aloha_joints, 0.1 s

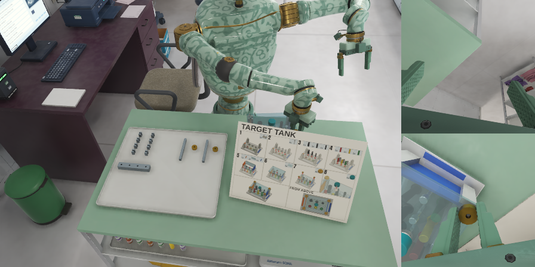R joints 101 -10 -99 45 130 -102 150, 565 61 112, 0 0 -100, 90 44 0, 22. L joints 131 85 -106 127 119 -102 74, 428 379 231, 38 0 -92, 0 100 0, 110. Torso joints 308. Base. Camera 1312 -477 1056, -67 13 -73, 28 96 -8
[2.288, 1.483, -1.847, 2.221, 2.080, -1.785, 1.297, 1.00, 1.755, -0.183, -1.736, 0.777, 2.273, -1.778, 2.621, 0.20, 0.308, 0.000, 0.000, 0.000]

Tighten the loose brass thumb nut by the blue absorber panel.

[2.288, 1.481, -1.847, 2.221, 2.080, -1.785, 1.297, 1.00, 1.753, -0.184, -1.736, 0.772, 2.273, -1.779, 2.618, 0.32, 0.308, 0.000, 0.000, 0.000]
